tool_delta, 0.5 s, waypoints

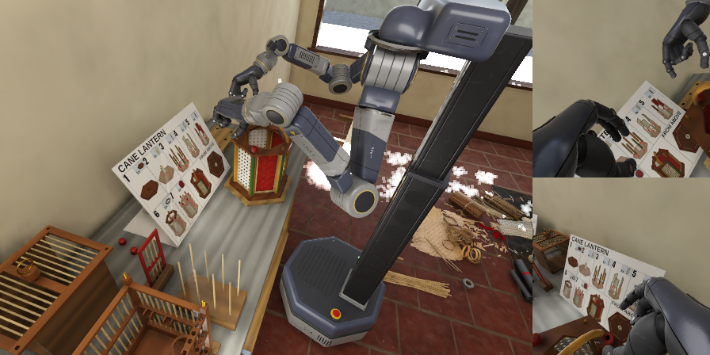R -41 436 887, 4 80 -60, -100 1 -6, 36, tips 15 12 125, 15 83 126, 6 43 74, -10 40 66, -22 39 59. L -66 399 657, -27 93 26, 66 37 -65, 30, tips 15 -24 125, 24 -69 125, 7 -69 125, -10 -40 66, -21 -39 60. Base. Camera 735, 6 65 76, 100 -9 0

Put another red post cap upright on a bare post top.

R496500510500500500484t500510499i500486499m500500500r500500499l500500500 L500500500500500500501t500501499i500500500m500500500r500500500l500500500 B500500500
